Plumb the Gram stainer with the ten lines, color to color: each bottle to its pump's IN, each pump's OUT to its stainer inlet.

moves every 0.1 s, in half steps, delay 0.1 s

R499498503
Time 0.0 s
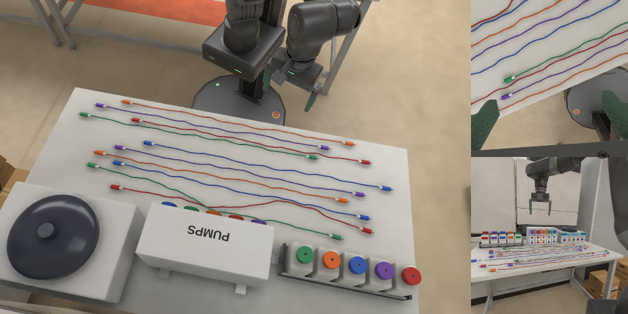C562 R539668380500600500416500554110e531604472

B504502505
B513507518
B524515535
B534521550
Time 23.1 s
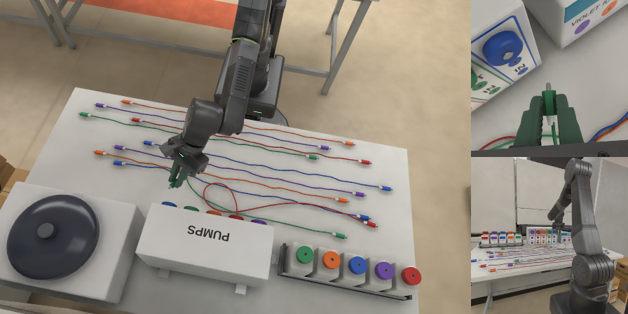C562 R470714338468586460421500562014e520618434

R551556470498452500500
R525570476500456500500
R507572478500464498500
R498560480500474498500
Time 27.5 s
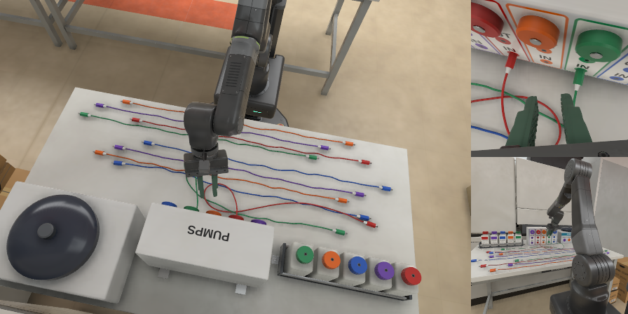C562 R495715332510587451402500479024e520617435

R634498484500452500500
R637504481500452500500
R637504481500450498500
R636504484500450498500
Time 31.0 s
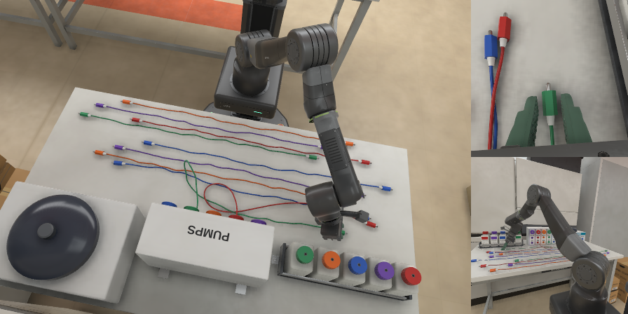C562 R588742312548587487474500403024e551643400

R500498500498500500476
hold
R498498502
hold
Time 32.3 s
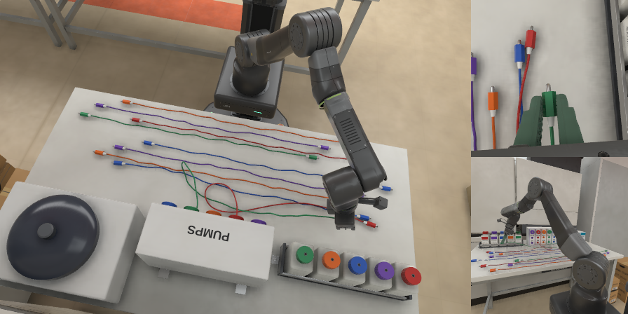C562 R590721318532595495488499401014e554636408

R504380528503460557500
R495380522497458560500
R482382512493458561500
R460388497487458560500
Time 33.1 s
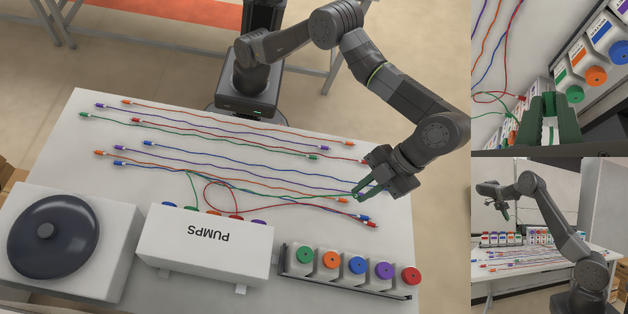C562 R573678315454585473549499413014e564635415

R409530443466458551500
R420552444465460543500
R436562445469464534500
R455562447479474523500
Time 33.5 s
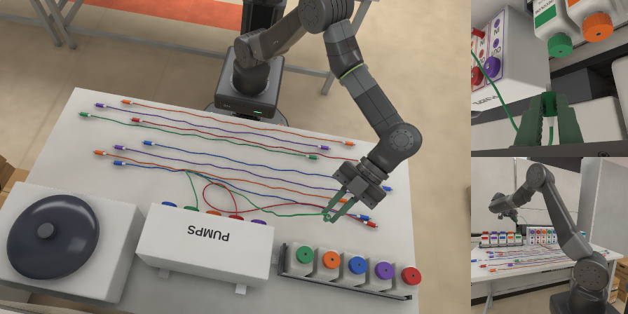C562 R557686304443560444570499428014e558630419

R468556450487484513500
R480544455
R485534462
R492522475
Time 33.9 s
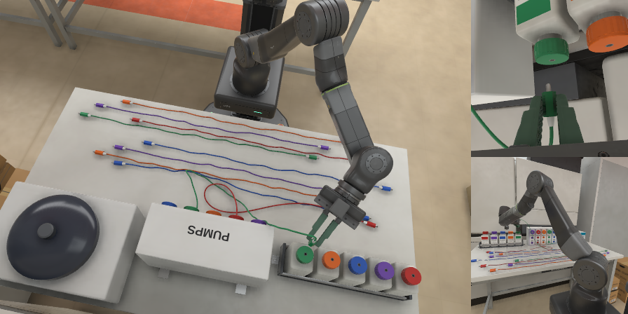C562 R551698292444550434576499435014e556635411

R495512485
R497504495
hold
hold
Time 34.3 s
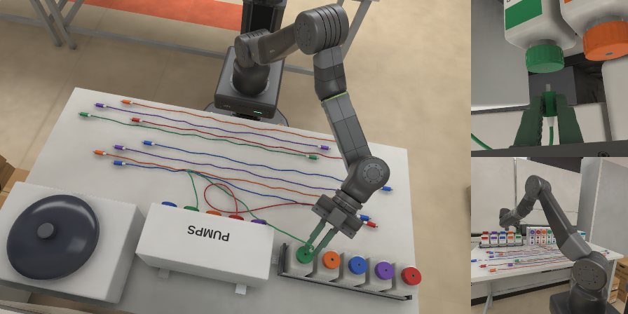C562 R550700290444550433577499436014e556637409

hold
R499508504498500502500
R499518506
R499520504
R498518502
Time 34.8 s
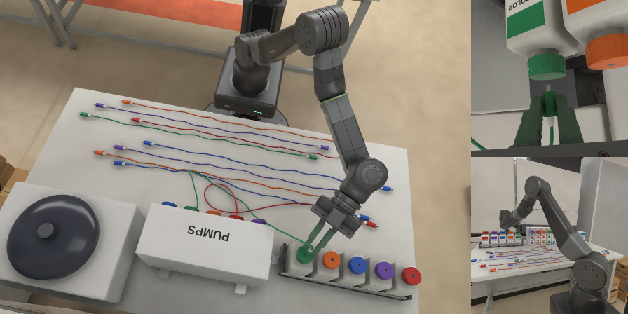C562 R551703290444549433576500436014e556637408

R498520502
R498520502
R498526502
R498528502
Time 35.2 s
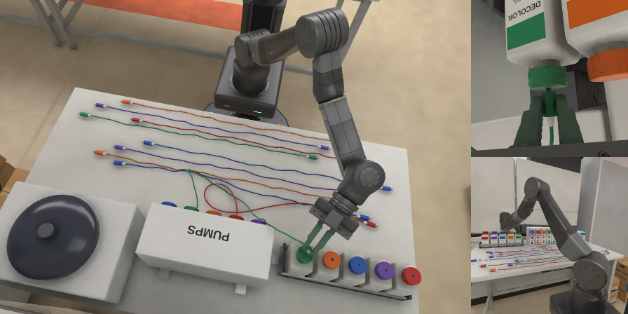C562 R550706290443547432577499436014e557638407

R498526502
hold
hold
R498510502502500500500
R498500502500500500510
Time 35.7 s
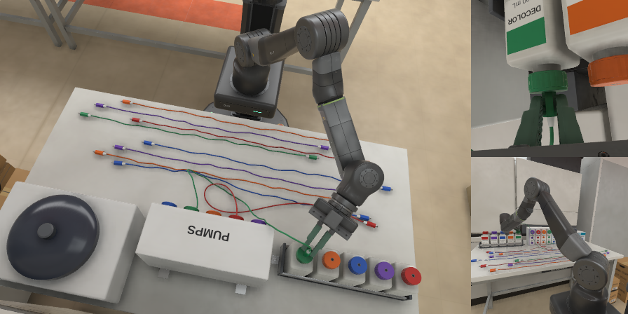C562 R550706290443546432577500436014e557639406

R498498502
hold
hold
R498496502
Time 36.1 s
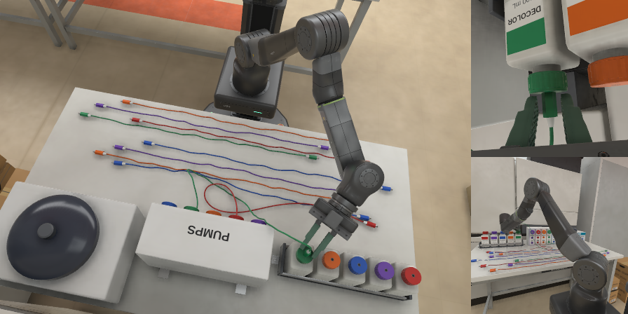C562 R550706290443547432577500436024e557639407

hold
hold
hold
R504494509
R511488520
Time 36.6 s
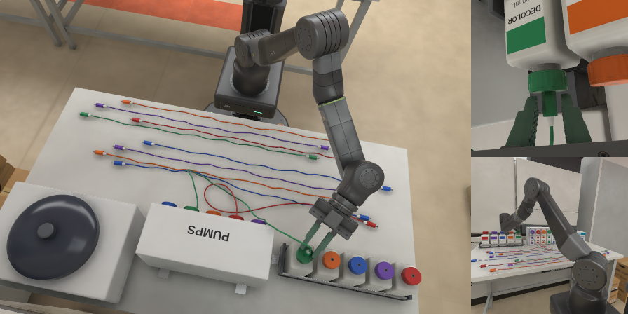C562 R550706290443547432577500436024e557638407

R519480537503504497500
R524476552506508492500
R520476571517516484500
R516480589527526473500
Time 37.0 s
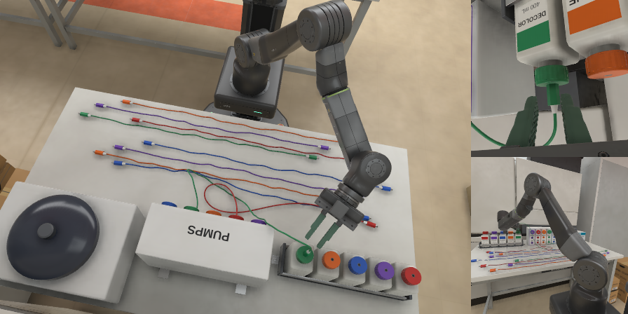C562 R554703297443550435575499434024e558635412

R514488597532534462500
R519500594536538453500
R538514576536540449500
R559528552533542445500
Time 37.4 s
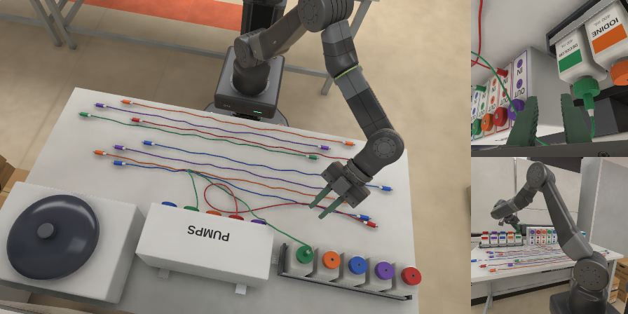C562 R558701317448576462557498418024e558629421

R578540526528542442500
R590548506524542441500
R598552496519540440500
R599552492513540440500
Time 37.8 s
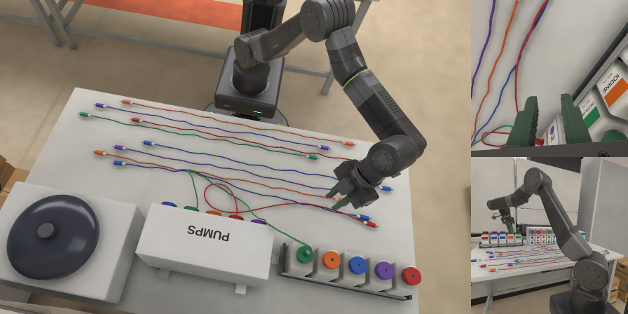C562 R575709323478597492529499404024e560634414

R594552491506542437500
R590554490504540438500
R577552489499536443500
R565548487497532451500
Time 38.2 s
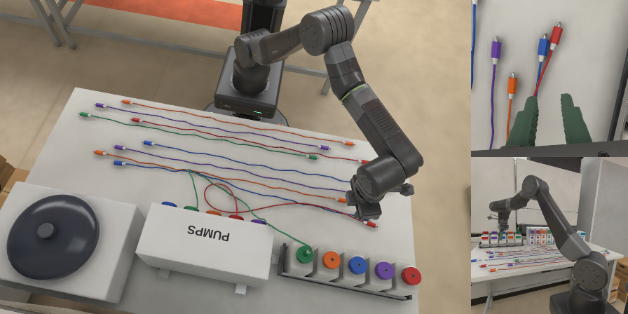C562 R598722321527596498496500400024e559638408

R545534492496524464500
R527522494497516476500
R509508496497508488500
R500502500
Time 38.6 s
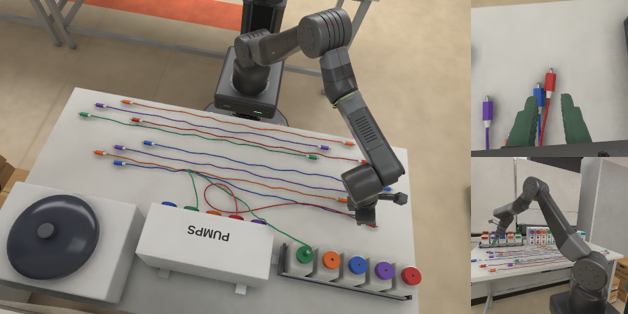C562 R607729319548587490480500402024e558638407

hold
hold
R502504500500504500496
R506510501500508500500
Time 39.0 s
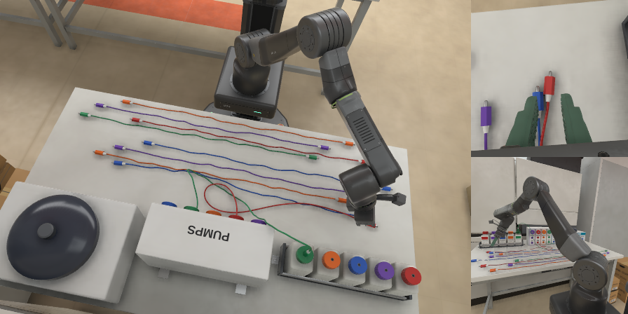C562 R607730319548587490478500402024e558639407

R509520502500510498500
R511524502498514498500
R513526501498516500500
R515526501500514500500
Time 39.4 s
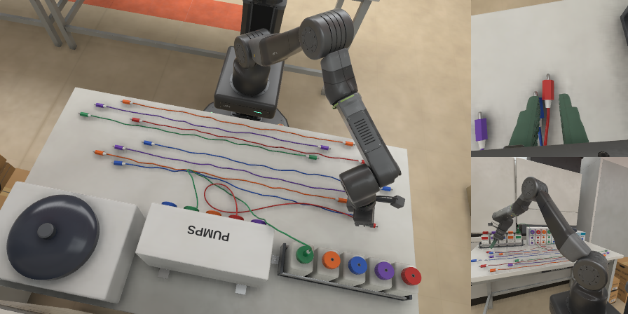C562 R610735319547587484469500405020e560639408

R514528499500510500500
R514526499
R510520500
R506514499
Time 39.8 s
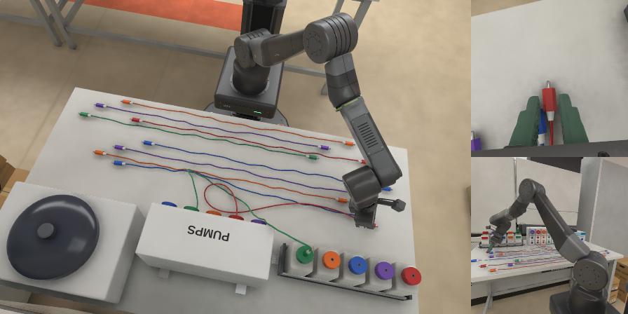C562 R613740318547587482465500406020e563641406

R506516501500500500480
R502516502
hold
hold
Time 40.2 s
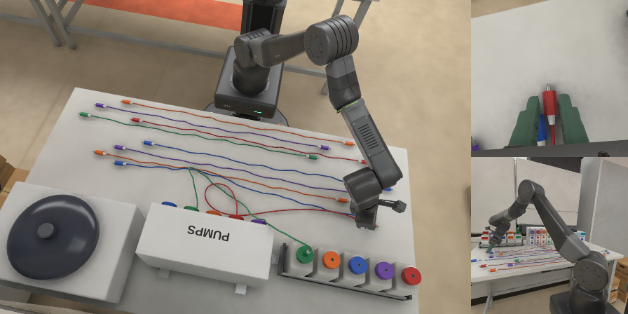C562 R614741318547586482464500407019e563642406

hold
hold
hold
hold
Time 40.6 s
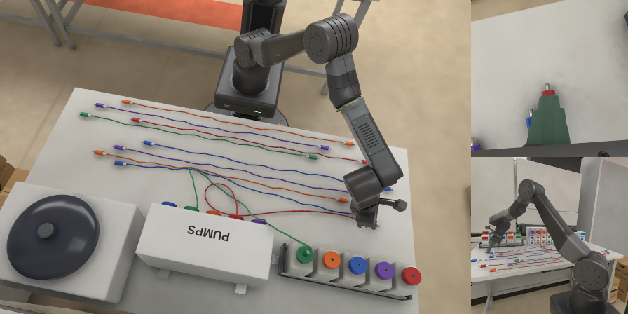C562 R614740318547586481464499407000e563642406

R498502502502500502524
R500488502
R504480499500494502500
R508476500498490500500
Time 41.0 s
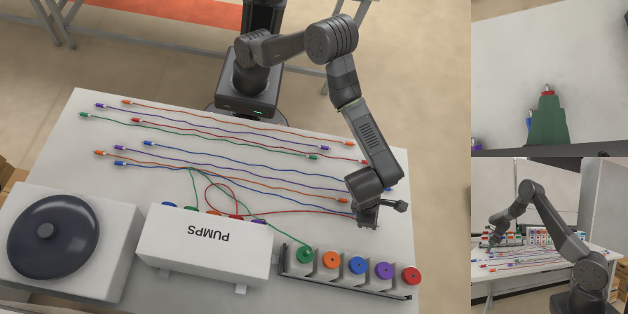C562 R614738317547587483466500406017e563642406

R510484500
R510490500500498500500
R504494499
R500496500
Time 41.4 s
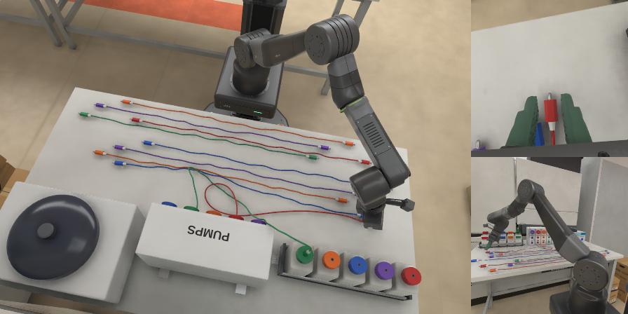C562 R617736317547587484469500405024e564642406

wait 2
R500512500
R502524498
R500526498
R498520500
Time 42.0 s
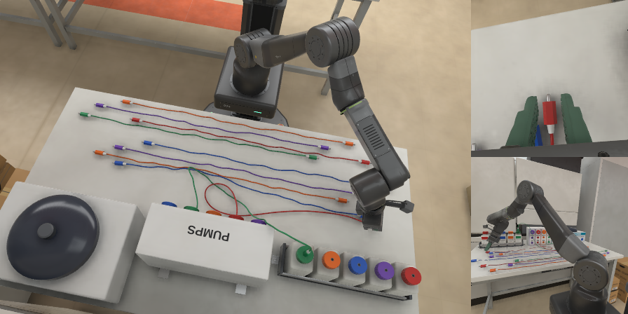C562 R617740316547587484469500405024e565644404

R495512503
R491504506
R487498507
R487498505
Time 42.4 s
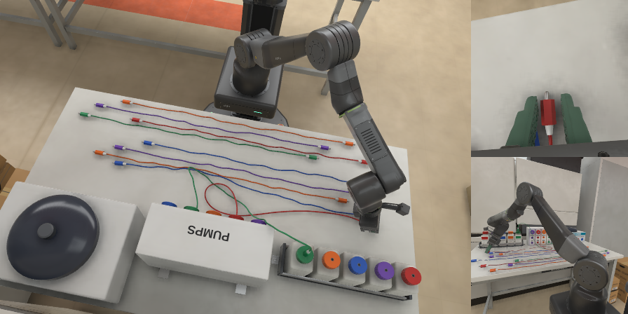C562 R616742317548587484469500405024e564644404

R491498504
hold
hold
R498498502500500500476
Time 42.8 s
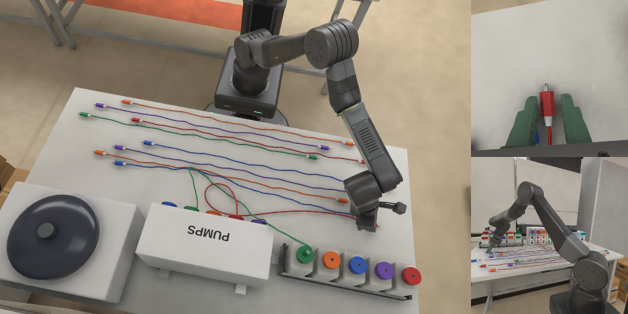C562 R614742317548587484469500405024e564644404

hold
hold
hold
hold
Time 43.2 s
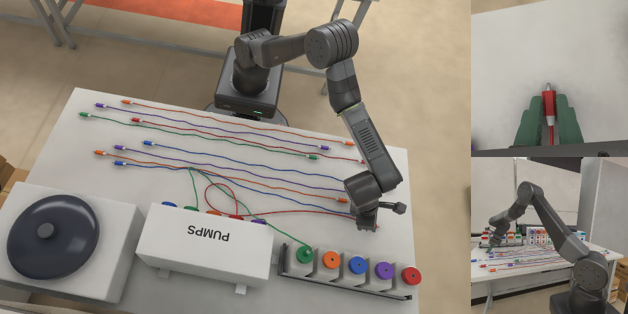C562 R614742317547587484469500405014e564644404

hold
R498488502
R498474502500498502500
R500456502501494506500
R500446500502490510500
R500442498504478520500
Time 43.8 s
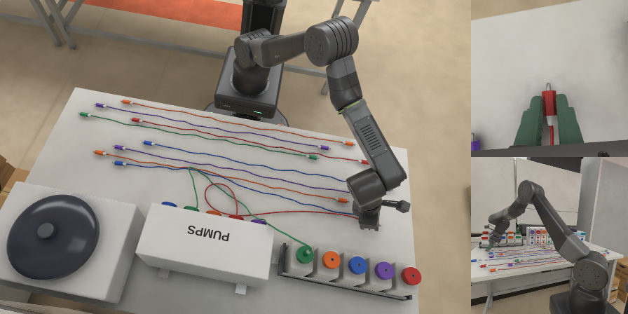C562 R614736317545588486472500404014e564642406

R499442496507466531500
R499448494505456542500
R496450493503450549500
R492452494497448550500
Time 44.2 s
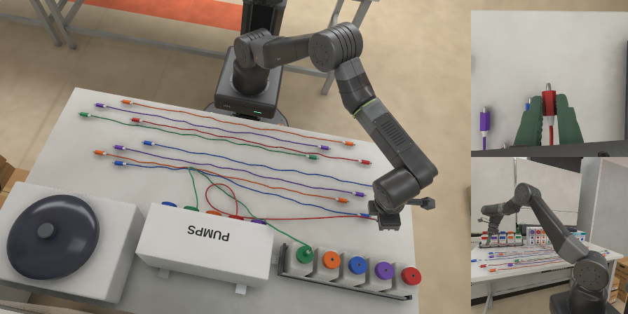C562 R614724316523597499500500400014e571651402

R489452496491448551500
R485450499487448550500
R487450495482448549500
R492450483478448546500
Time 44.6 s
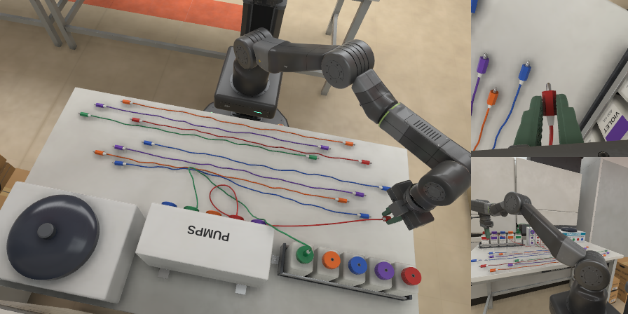C562 R612713314486599494538500408014e582658402

R500452471473446545500
R508456455468448542500
R515460441465448537500
R520464434460448532500
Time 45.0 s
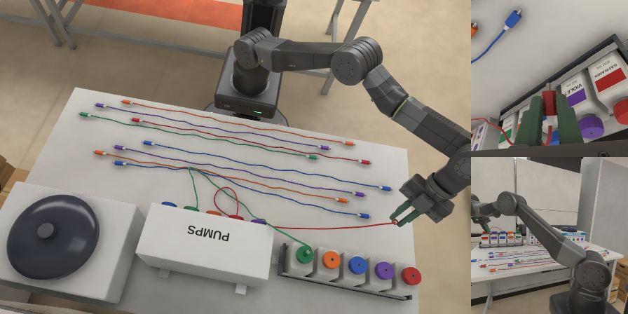C562 R613703306463586464571501430014e587659406

R520466434457448528500
R519468438458450524500
R517476441461456517500
R512488444469466509500
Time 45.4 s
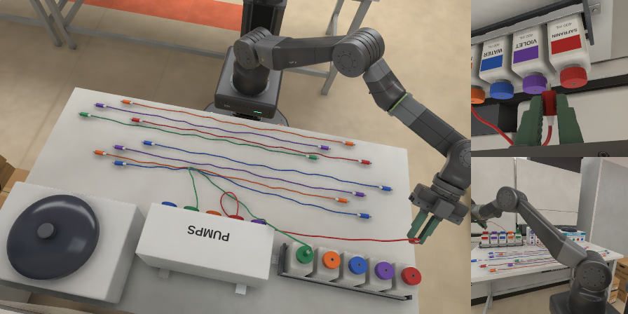C562 R617697293466564431590502457014e586654409

R502502446479476505500
R493512450488488503500
R490518457
R493516469
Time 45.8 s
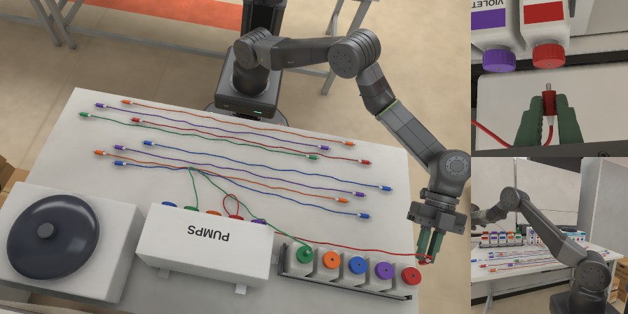C562 R618697280477550416597501474014e583657404

R494508483
R497500495
hold
hold
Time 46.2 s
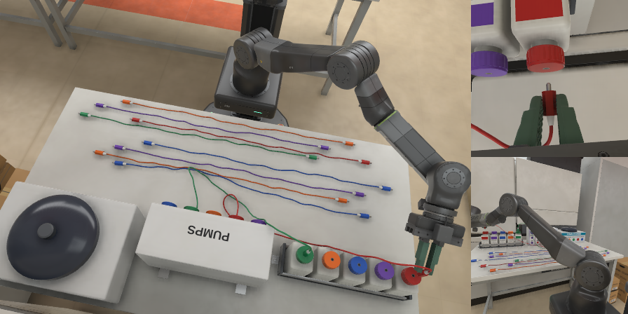C562 R617699276477550416597501474014e583659402

hold
R497508503500498498500
R495518505
R495520503
R498518502
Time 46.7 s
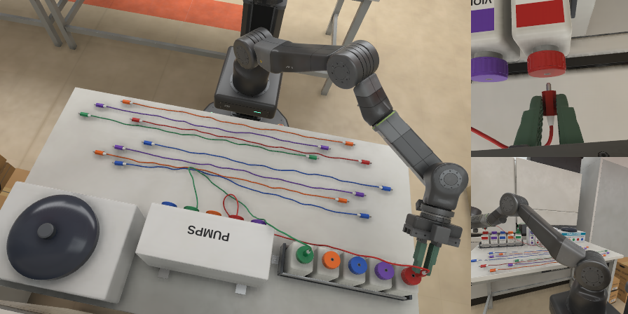C562 R617702276478550416597500475014e583659402

R498520502
R498520502
R498526502
R498530502
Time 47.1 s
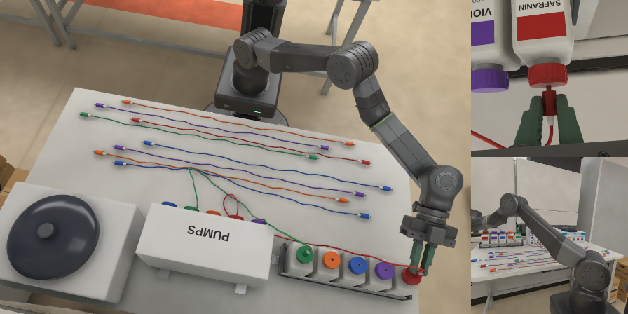C562 R617705276478549415597500475014e583659402

R498530502
hold
R497522503
hold
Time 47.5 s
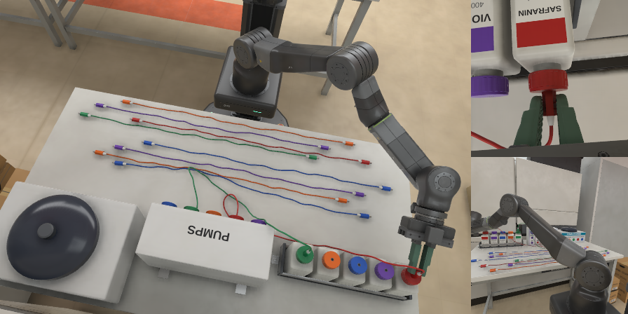C562 R617706276478547415597500475014e583660401

R497520503
R498510502504500499500
R498500502500500500510
R498498502
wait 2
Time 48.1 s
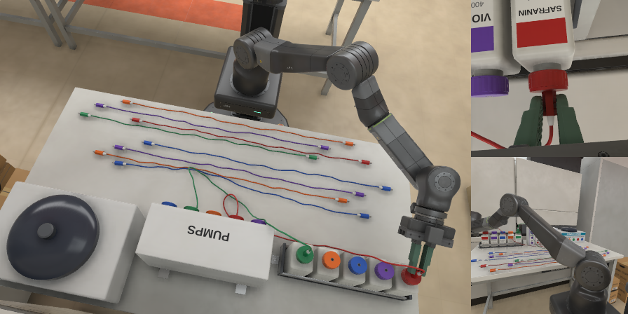C562 R617706276478547415597500475014e583659402

hold
hold
hold
hold
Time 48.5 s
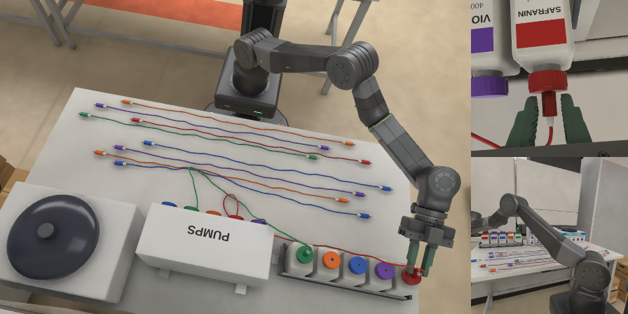C562 R617706276478547415597500475024e583659402

R501492512
R503486522
R505480542502504498500
R509476559505510497500
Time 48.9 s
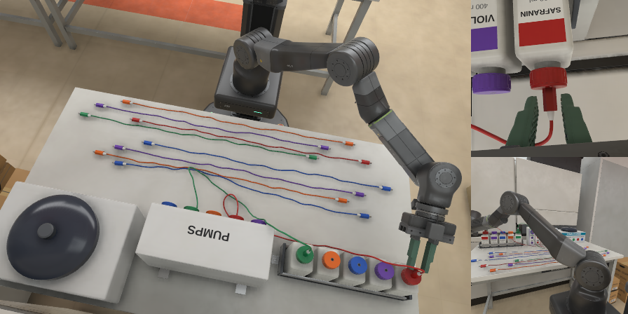C562 R618704281477548415597499474024e582655405

R512474579513522495500
R509476592521536491500
R497484597527550486500
R481492597531558481500
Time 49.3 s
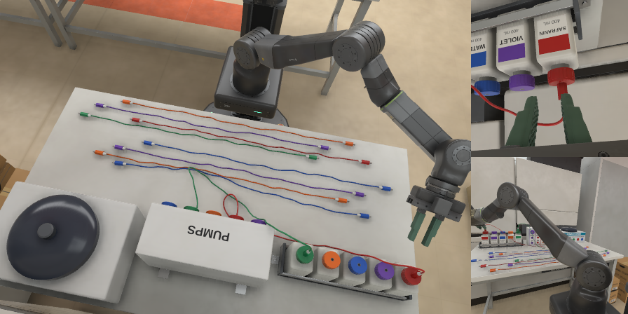C562 R619699299462561431587498450024e587652412

R457500590532562476500
R433504577529564475500
R414508565526564470500
R404512557523564466500
